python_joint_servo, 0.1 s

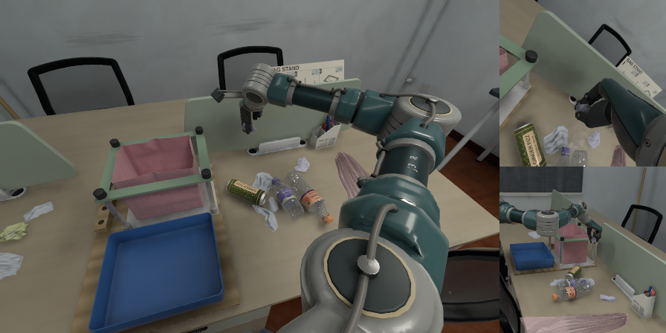R joints 77 90 -76 103 59 -70 59, 491 -512 990, 1 -1 -100, 77 -64 1, 0, tips 15 37 125, 23 49 125, 6 48 126, -10 41 60, -22 40 54. Torso joints 680. Base. Head -50 45. Camera 104 -68 1403, 45 -54 -71, -76 -64 0
arm.servo_j([1.348, 1.564, -1.328, 1.796, 1.024, -1.214, 1.022])
arm.gripper.move(0.000)
arm.move_thumb(0.015, 0.037, 0.125)
arm.move_index(0.023, 0.049, 0.125)
arm.move_middle(0.006, 0.048, 0.126)
arm.move_ring(-0.010, 0.041, 0.060)
arm.move_little(-0.022, 0.040, 0.054)
torso.move(0.680)
base.move(0.000, 0.000, 0.000)
head.move(-0.870, 0.785)

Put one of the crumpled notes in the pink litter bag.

arm.servo_j([1.352, 1.536, -1.319, 1.806, 1.011, -1.245, 1.047])
arm.move_thumb(0.016, 0.044, 0.123)
arm.move_index(0.023, 0.047, 0.125)
arm.move_middle(0.006, 0.045, 0.124)
arm.move_little(-0.021, 0.040, 0.055)
head.move(-0.869, 0.786)
